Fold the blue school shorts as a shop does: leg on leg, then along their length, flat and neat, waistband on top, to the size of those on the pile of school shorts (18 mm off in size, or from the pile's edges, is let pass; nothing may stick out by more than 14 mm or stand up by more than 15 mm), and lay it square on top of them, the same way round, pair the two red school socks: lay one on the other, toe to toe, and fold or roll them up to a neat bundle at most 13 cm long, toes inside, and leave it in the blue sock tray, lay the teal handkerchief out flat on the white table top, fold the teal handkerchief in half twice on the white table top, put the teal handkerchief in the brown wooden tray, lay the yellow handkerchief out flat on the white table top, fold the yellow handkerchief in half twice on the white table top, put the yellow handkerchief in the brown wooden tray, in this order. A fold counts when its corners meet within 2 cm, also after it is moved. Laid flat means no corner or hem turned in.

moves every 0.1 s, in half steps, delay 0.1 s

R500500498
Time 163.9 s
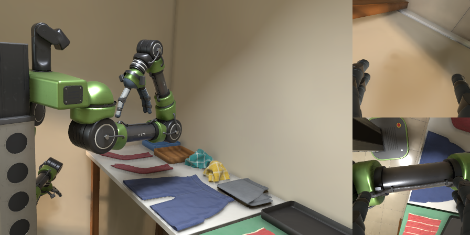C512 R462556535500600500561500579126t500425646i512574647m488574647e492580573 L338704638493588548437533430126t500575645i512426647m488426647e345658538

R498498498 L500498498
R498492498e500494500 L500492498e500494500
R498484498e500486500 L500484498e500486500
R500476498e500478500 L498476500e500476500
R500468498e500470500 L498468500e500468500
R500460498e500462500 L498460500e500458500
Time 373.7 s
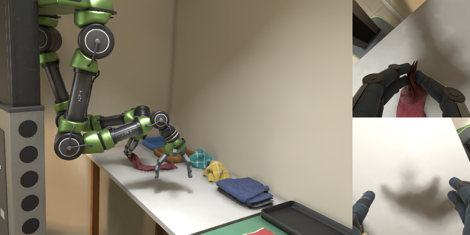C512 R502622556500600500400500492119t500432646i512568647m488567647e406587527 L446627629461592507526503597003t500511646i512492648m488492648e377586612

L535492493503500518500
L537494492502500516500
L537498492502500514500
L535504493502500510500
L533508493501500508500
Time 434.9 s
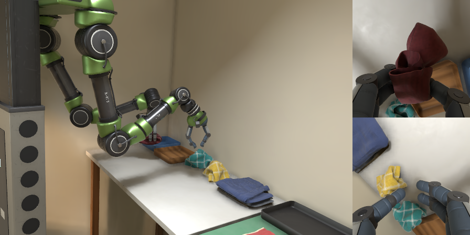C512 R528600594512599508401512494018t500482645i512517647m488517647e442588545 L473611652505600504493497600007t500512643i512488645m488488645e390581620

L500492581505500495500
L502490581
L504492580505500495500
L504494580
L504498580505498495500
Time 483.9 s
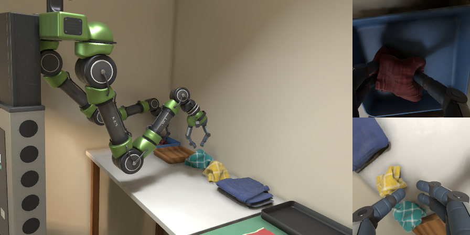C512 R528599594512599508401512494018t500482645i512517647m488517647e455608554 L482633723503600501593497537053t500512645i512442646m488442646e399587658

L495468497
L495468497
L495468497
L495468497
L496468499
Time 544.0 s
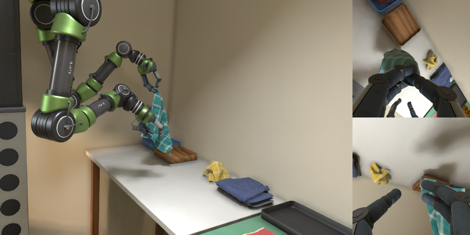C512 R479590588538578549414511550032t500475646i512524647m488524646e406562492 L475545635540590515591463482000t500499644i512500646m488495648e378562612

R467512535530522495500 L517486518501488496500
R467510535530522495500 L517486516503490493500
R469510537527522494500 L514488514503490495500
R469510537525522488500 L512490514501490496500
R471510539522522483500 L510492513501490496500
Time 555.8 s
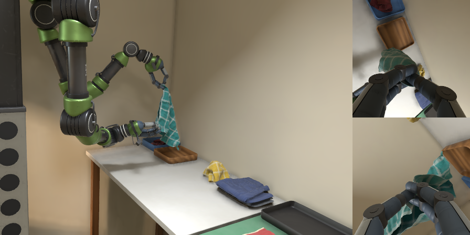C512 R480591617584511553459577549000t500497645i512500646m488502647e417565519 L482542645542588523590456502000t500499644i512501645m488495648e383560614

R521480462477486520500 L479514505492506503500
R521480462477486520500 L479514507492506503500
R521478462477486520500 L479516505492506503500
R521476464475486520500 L479518505494506503500
R521474466475488520500 L476520504495506505500
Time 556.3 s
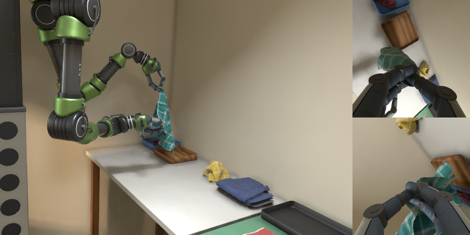C512 R485588610575534557442576530000t500497645i512500646m488502647e413564502 L478546646541590516591458501000t500499644i512501645m488495648e380561615

R521472466475488520500 L476524504495506505500
R523468468477488520500 L476526504492506503500
R524468470477486520500 L478528501492504503500
R522466472477486520500 L478528499492504503500
R520466473475486520500 L479528495492506503500
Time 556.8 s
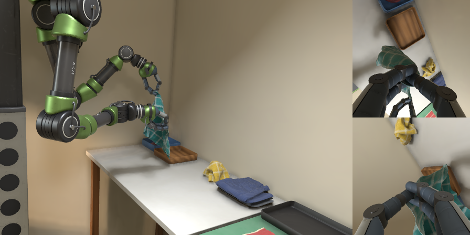C512 R490583603562555556429569510000t500497645i512500646m488502647e408563495 L474551647539592510592461499000t500499644i512501645m488495647e376562615

R520464475475488520500 L481530493492506503500
R519464479475488520500 L483530493492506503500
R517466481475486520500 L483530493492506503500
R516468483475486520500 L482530491492506503500
R516468483475486520500 L482530491492506503500
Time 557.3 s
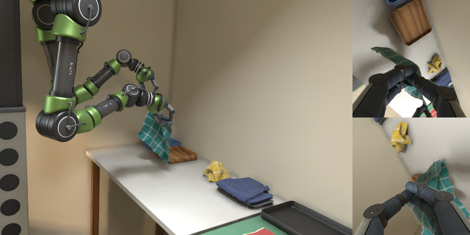C512 R494576598547574549419558491000t500497645i512500646m488502647e406563499 L470558645537593503593463497000t500499644i512501645m488495647e371563614

R514468486475486522500 L484528488492506503500
R512470486473486522500 L486528488495506505500
R512470488473486522500 L488528486495506505500
R510472488475486520500 L490524485492506503500
R508476489478488517500 L492520487
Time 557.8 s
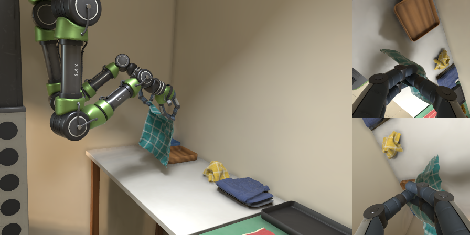C512 R497570595530588537413541473000t500497645i512500646m488502647e412565510 L467564643534594497594466494000t500499644i512501645m488495647e367564612

R505482491484490513500 L492514489494504503500
R503488493489494508500 L495508493
hold
L498500498500500500500
hold
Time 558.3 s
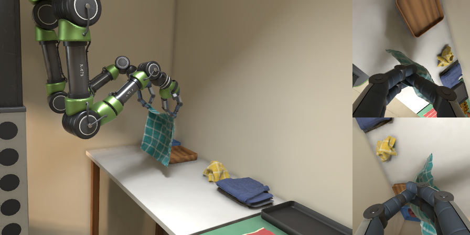C512 R498567593521593530412531465000t500497645i512500646m488502647e419565517 L466567641533594493594467493000t500499644i512501645m488495647e366564612

hold
hold
hold
hold
hold
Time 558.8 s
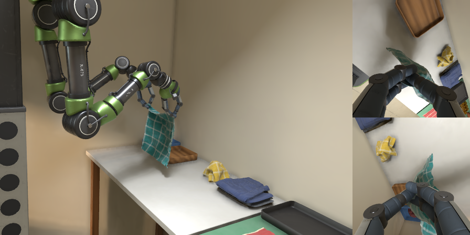C512 R498567593521593530412531465000t500497645i512500646m488502647e419565517 L466567641533594493594467494000t500499644i512501645m488495647e365564611

hold
hold
hold
R491498491500500502500 L491500491
R485500484499500504500 L485500484500502502500
R475500471497502509500 L476500473501502504500
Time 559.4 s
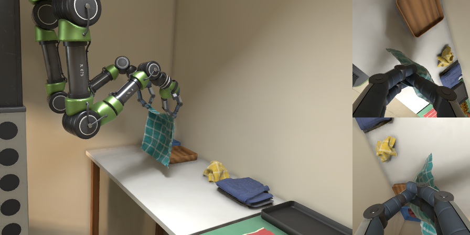C512 R498567593521593530412531465000t500497645i512500646m488502647e419565517 L466567641533594493594467494000t500499644i512501645m488495647e365564611

R470500464498502510500 L468498464499504506500
R465502459498504510500 L463502459499504506500
R463504457496504511500 L463504457499504506500
R463504457496504513500 L463504459499504506500
R463504459496502513500 L463504459499504506500
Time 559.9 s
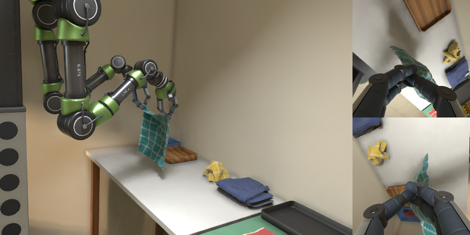C512 R492568586515595528409524466000t500497645i512500646m488502647e416565514 L460568634529595492595470492000t500499644i512501645m488495647e360565608

R465506459496502513500 L463506459497504509500
R465508457494502511500 L463508457497504509500
R465508457494502511500 L463508457499504508500
R465510457494502511500 L463510459499504506500
R465512459493502509500 L465512459499506506500
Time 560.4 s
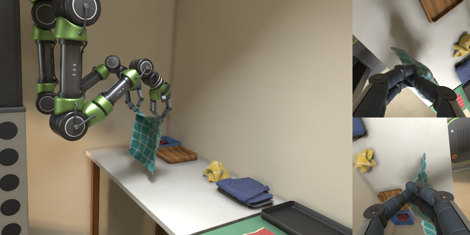C512 R485569577507597525407515467000t500497645i512500646m488502647e411565509 L452569625524597491596475489000t500499644i512501645m488495647e354565605

R465514459493500507500 L466514461499506506500
R466516461493500507500 L468516460499506506500
R468520460493500507500 L466520461499506506500
R468522460493500507500 L468522460497506507500
R470524460493498507500 L468524460497504507500
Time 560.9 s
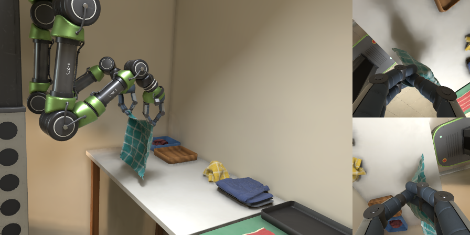C512 R477572568501598520406507467000t500497645i512500646m488502647e404564504 L445573617519598489597480485000t500499644i512501645m488495647e346565603

R470526462493498505500 L470526462499504506500
R472526464493500505500 L470526464499504506500
R475522469493500505500 L473524470499504506500
R480518475 L480518475499504504500
R488510486 L488510486
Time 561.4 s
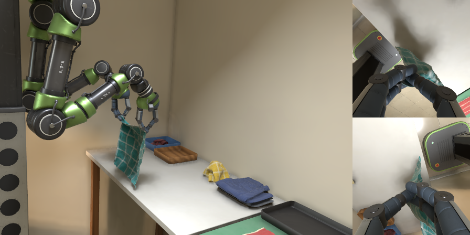C512 R471578560496599515406501467000t500497645i512500646m488502647e396562498 L439578609514598488597484482000t500499644i512501645m488495647e338564602

hold
L498500498
hold
hold
hold
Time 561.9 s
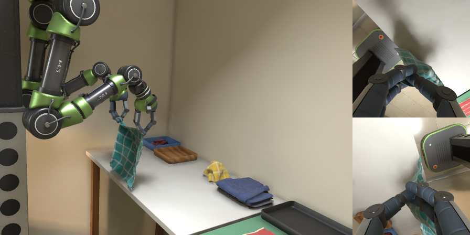C512 R470579559495599514406500466000t500497645i512500646m488502647e394561497 L437579607513598487597485481000t500499644i512501645m488495647e336563602

hold
R500500500
hold
hold
hold
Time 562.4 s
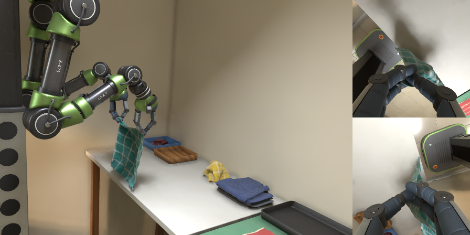C512 R470580559495599514406500466000t500497645i512500646m488502647e395561497 L437579607513598487597485481000t500499644i512501645m488495647e336563602

R505502503 L505504503
R511508508 L511510508
R520516515 L520518515500498500500
R527524518 L529524520
R532528522 L532528522
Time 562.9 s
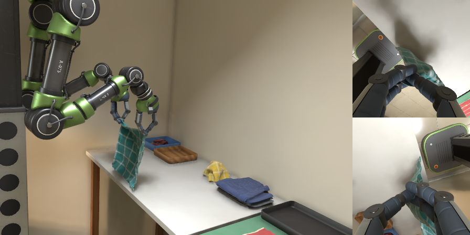C512 R472581560496599514406500466000t500497645i512500646m488502647e396562498 L439581608513598487597485482000t500499644i512501645m488495647e338563602

R534530523 L534528521500498500500
R534530523 L532528522
R532530522 L532530523500498502500
R532530522498498500500 L532530523500498502500
R532528522 L534530521500498502500
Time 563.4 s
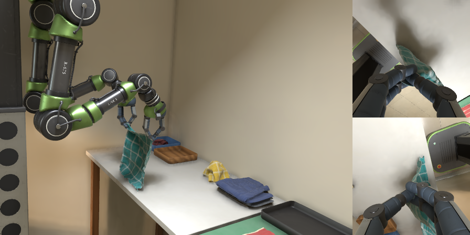C512 R479587565495599513406500466000t500497645i512500646m488502647e401563503 L446587613512598487597486483000t500499644i512501645m488495647e344564603

R532530523496498501500 L534530521502498502500
R532530522 L532530522502498502500
R532530522 L532530522500498502500
R532530522498500498500 L530530522500498502500
R530530522 L531530520500498502500
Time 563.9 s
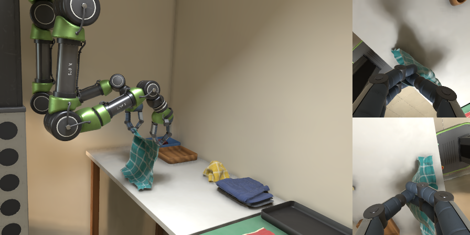C512 R487594570494599511406499465000t500497645i512500646m488502647e408564508 L454594618510599488598488484000t500499644i512501645m488495647e351565605

R530530522498498500500 L531530520500498502500
R529532520498498500500 L532530522500498502500
R531532520 L530532522501498504500
R531534520498500500500 L530532522
R529532520496500501500 L529534520501498504500
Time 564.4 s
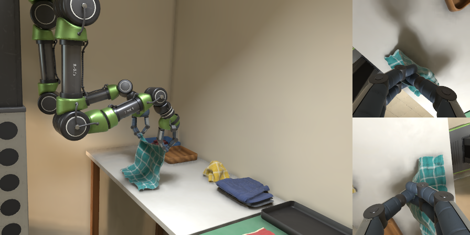C512 R493601574494599509407498464000t500497645i512500646m488502647e413565512 L461601623508599488598490486000t500499644i512501645m488495647e358565607

R529534520 L529534520501498504500
R527534520496498503500 L527534520501496504500
R527534520 L527534520
R527534520498498502500 L527534518501498504500
R527534518 L529536518499498504500
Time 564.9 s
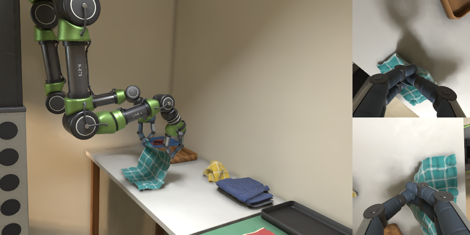C512 R500609579492599507407495464000t500497645i512500646m488502647e420565517 L467609627505599488599493488000t500499644i512501645m488495647e365564609

R529536518498498502500 L529536518499498504500
R527536518496498503500 L527536518499496504500
R527536520 L525536518
R525536518496500503500 L525536518501496504500
R525536518 L525536518501498504500
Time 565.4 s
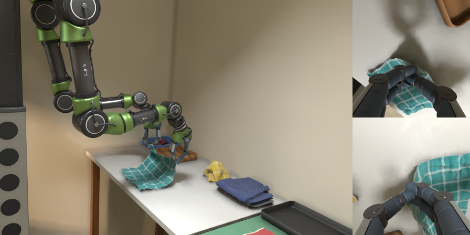C512 R506617583490599505407493463000t500497645i512500646m488502647e426564522 L474617631502599488599497490000t500499644i512501645m488495647e373563612

R527536518496500503500 L527536518501498506500
R527538518496498503500 L527538518499498506500
R527538518 L525538518
R525538518498498502500 L525538518499498504500
R525538516496498503500 L525536516501498504500
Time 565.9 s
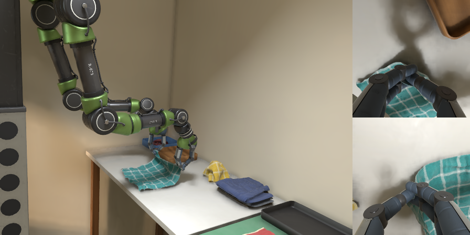C512 R512625587488599502408490463000t500497645i512500646m488502647e434562527 L480625635498599487600501491000t500499644i512501645m488495647e382560615

R525536516496498503500 L524538514501498506500
R525538516496498503500 L524538514501498506500
R523538517496498503500 L525538516499498506500
R518532513 L520532513499498504500
R514524510498500502500 L514524510501498504500
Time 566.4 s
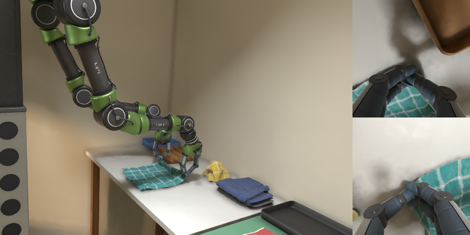C512 R518634591486599499409486462000t500497645i512500646m488502647e442559533 L485634639494599487600505493000t500499644i512501645m488495647e392556619

R507512505 L505514505500498502500
L500504502
hold
R498498500
hold
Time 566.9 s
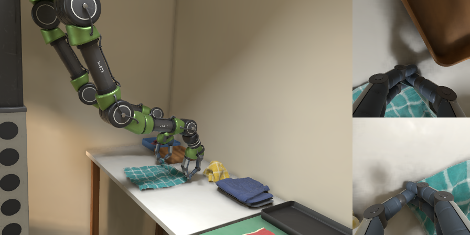C512 R520637592484599498409485462000t500497645i512500646m488502647e445558536 L487638640492599486600507494000t500499644i512501645m488495647e397554621

hold
hold
L500498500
L500498500
R498498498
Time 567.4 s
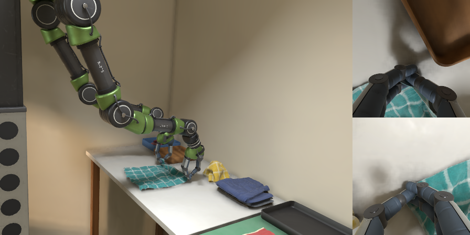C512 R520637592485599499409485462000t500497645i512500646m488502647e445558536 L488638640492599487600507494000t500499644i512501645m488495647e397554621

hold
hold
R500500498 L498500502
R502502498 L497502505
R503504495 L497504505
R503504495 L495504505
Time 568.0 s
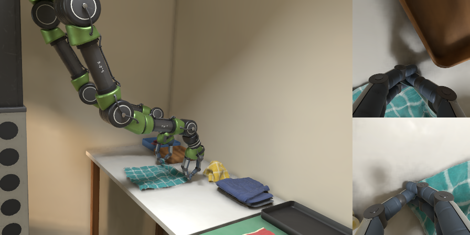C512 R520638592485599499409485462000t500497645i512500646m488502647e446558536 L488638641492599487600507494000t500499644i512501645m488495647e397553621

R503506495 L495504507
R503504495 L495504507
hold
L496502503
hold
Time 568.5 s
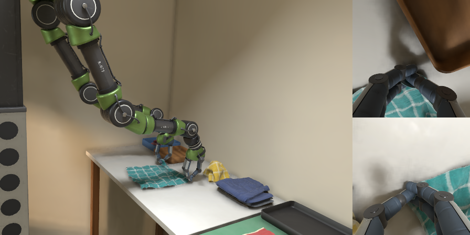C512 R521639591484599499409485462000t500497645i512500646m488502647e447557536 L487639642492599486600507494000t500499644i512501645m488496647e398553622

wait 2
Rt500518489i500486492m500484491 Lt500482488i500514492m500519490
Rt500504496i500500497m500498496 Lt500497495i500500497m500505495
Rt500487500i500513500m500513499 Lt500516501i500486501m500489499
Rt500482501i500519501m500517500 Lt500518502i500480502m500483500
Rt500480502m500519501 Lt500524503i500483502m500481501
R498500498t500489501i500511501m500511501 Lt500514502i500488501m500488501
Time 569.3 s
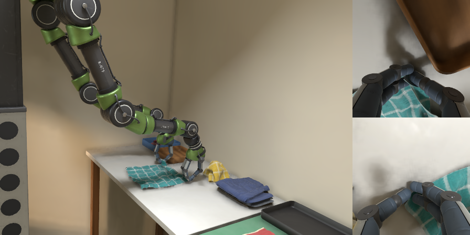C512 R521639591485599499409485462006t500487644i512510646m488511646e447557536 L487639642492599487600507494004t500510644i512491646m488488646e398553622

Rt500496500m500504500 Lt500506500m500496500
Lt500500501
Rt500501500 Lt500499500m500501500
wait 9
L498498498
hold
hold
R500488500 L498488500
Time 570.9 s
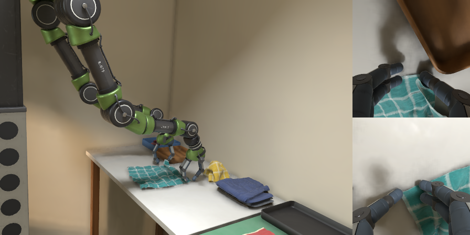C512 R521639591485599499409485462026t500478645i512521647m488521647e447557536 L487639642492599487600507494027t500522646i512479647m488479647e398553622

R502476500 L498476502
R502460498 L497460505
R501450494500500498500 L495450507502498498500
R502444488501502496500 L489446508503494495500
R501444482505506491500 L481446509505492493500
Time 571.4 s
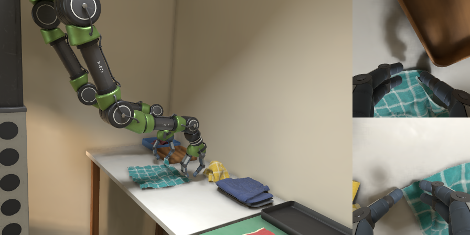C512 R522633591485599499409486462026t500478645i512521647m488521647e446558535 L487633643493599487600506494027t500522646i512479647m488479647e395554621

R502446473505508491500 L474446512507490493500
R499450470505508491500 L472448514507490493500
R501450467505506491500 L468450515507490493500
R499452466505506491500 L468452515505492493500
R499452464505506491500 L466452513505492493500
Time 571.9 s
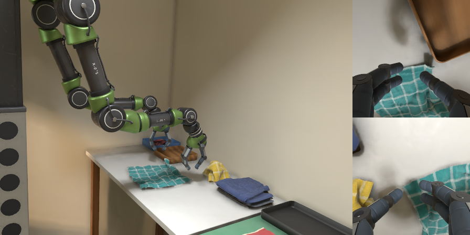C512 R523622585492600503406493466026t500478645i512521647m488521647e440561530 L482622646499600491600501502027t500522646i512479647m488479647e386559618

R497454464505506493500 L465452511505492493500
R494454462505506493500 L463454508505490493500
R492456461503506495500 L462456506505490493500
R487458457503506495500 L460460502503490495500
R485462456503506495500 L457462498503492495500
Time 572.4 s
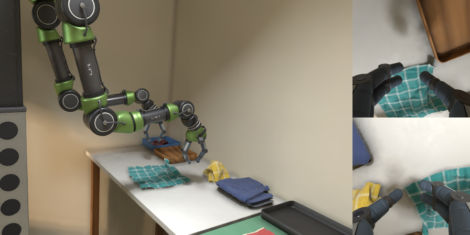C512 R522612577497600507405499470026t500478645i512521647m488521647e434563525 L475612648505600495600495509027t500522646i512479647m488479647e376562615

R483464454503506495500 L455464495501492496500
R479466455501506496500 L452466493501492496500
R477468455501506496500 L450470491502492498500
R475472455501506496500 L452472491502492498500
R478476461502504498500 L460476490502494498500
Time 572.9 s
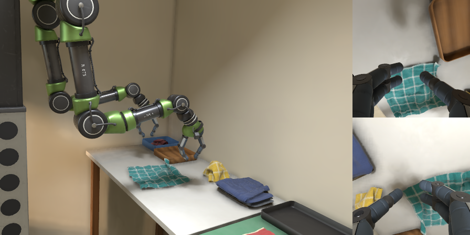C512 R519605568501600509403503475026t500478645i512521647m488521647e426564520 L465605647508600497599492515027t500522646i512479647m488479647e366564611

R483482470 L468482491502496498500
R489488483 L481490493
R493496493500502500500
hold
R498500498 L498500500
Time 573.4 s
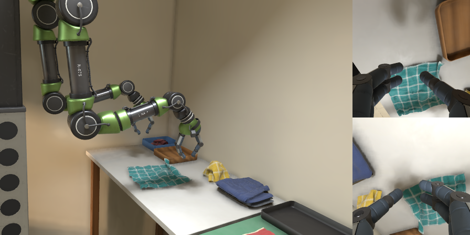C512 R516602563502600510403504477026t500478645i512521647m488521647e422565517 L460602646510600498598491517027t500522646i512479647m488479647e361565609

hold
R496498501t500496500i500504500m500504500 L496500499t500496500i500504500m500504500
R492502513502496498500t500493500i500507500m500507500 L493504493498502498500t500495500i500505500m500510500
R484504531503492493500t500494500m500506500 L492508485497504494500t500495500i500505500m500505500
R474510553504488489500 L487516478495508491500t500495500i500505500m500505500
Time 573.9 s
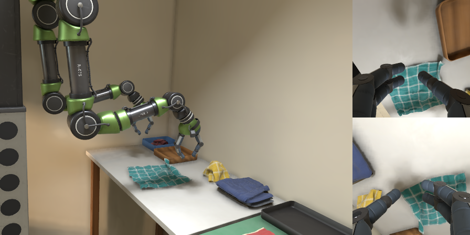C512 R515602564502599510403505476036t500473645i512525647m488526647e421565517 L460602646510599497598491516018t500519646i512482647m488484647e360565608

R464512570506484487500 L483522470492512489500t500495500i500505500m500504500
R460514581508482485500 L478526465490514487500t500497499i500502499m500503499
R458516585508480485500 L478528463490514485500t500490496i500508497m500508497
R458516585507480483500 L478530463490514485500t500497499i500502499m500502499
R458516585507478483500 L480528463490514485500t500493497i500506498m500505498
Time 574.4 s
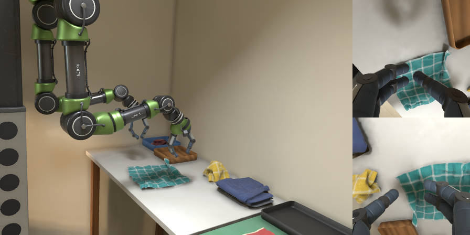C512 R508605580511598515408516465040t500471645i512528647m488528647e417565515 L457607639518598490598483508002t500510643i512490645m488491645e353565605

R458518585509478482500 L480528463490516485500t500490496i500508497m500508497
R458518585509478482500 L480530463488516486500t500502501i500498501m500498501
R460518583509478482500 L480530465487516484500t500507504i500495503m500495503
R460518583509476480500 L480530465487516484500
R460520583511474480500 L480530465487518482500t500504502m500497501
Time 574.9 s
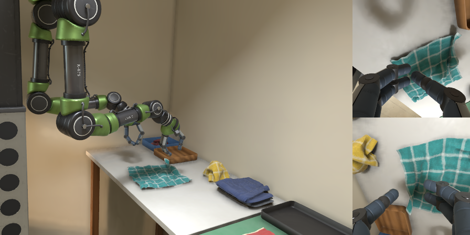C512 R500609599521595523418530452040t500471645i512528647m488528647e416565514 L453614631527594480596473499003t500510645i512490646m488491646e346565601

R462520583511472478500 L480532463487520482500
R463522578511472478500 L483532466485522482500
R468522572511470476500 L487530470485522482500
R471522563511470476500 L490530475485520480500
R478524556511472478500 L495528479485520480500
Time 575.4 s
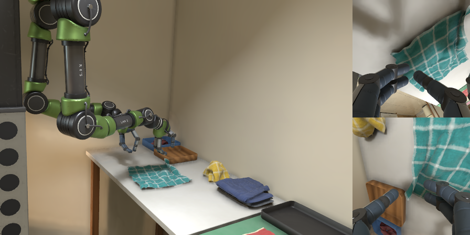C512 R493614616530589534435546439040t500471645i512528647m488528647e416565515 L450621623535587466591459488006t500512646i512489647m488489646e343564598

R480530558510480484500 L499532478490514485500
R483538563507486491500 L505536477493510491500
R484546569 L506544475
R488554569 L508546474
R492552554 L505542479
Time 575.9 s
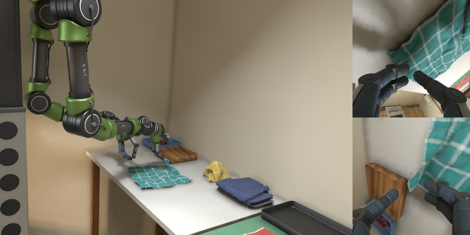C512 R490622630534584543448554434040t500471645i512528647m488528647e420565520 L450629618539582457586451484006t500512646i512489647m488489646e346564600

R496544537 L504530485
R496528517 L501516492
R499512506
R498502500
hold
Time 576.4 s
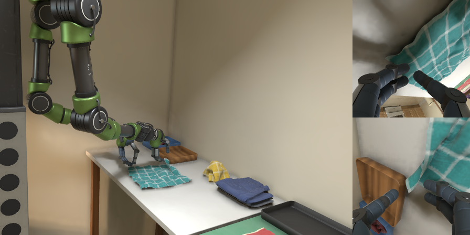C512 R489629636533584543448554434040t500471645i512528647m488528647e423564528 L451634616539582457586451484006t500512646i512489647m488489646e346565601

hold
R502508500 L498506500
R504518499 L500514500
R504524501500500498500 L500520498
R504526501 L500520498
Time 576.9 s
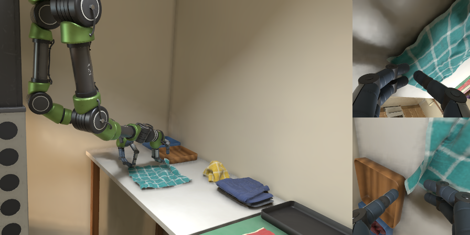C512 R490631636533584543448554434040t500471645i512528647m488528647e424563529 L451635616538582457586451484006t500512646i512489647m488489646e347565601

R502526502 L498520498
R502526500 L498518498
R500516500 L498512498
R500508500
hold
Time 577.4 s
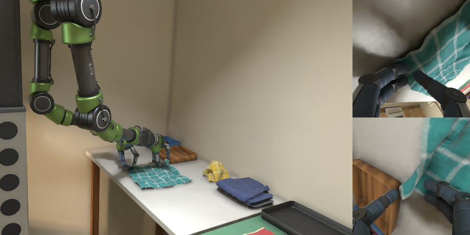C512 R490636637534584543448555434040t500471645i512528647m488528647e426563532 L451639616538582457586451484006t500512646i512489646m488489646e348565602

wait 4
L500500498
L502502498
hold
Li500498501
hold
Li500497501
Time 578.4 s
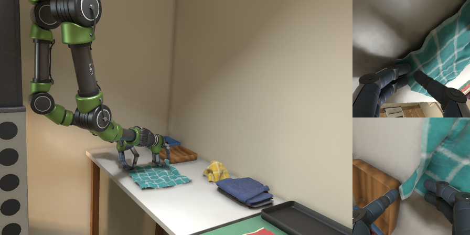C512 R490636637534584543448555434040t500471645i512528647m488528647e426563532 L451639616538582457586451484006t500512646i512490646m488489646e349565602

hold
L498500498i500496501
L493500495
L487500492
L480500489i500496502
L478500485i500495502
L476500486
L475500484
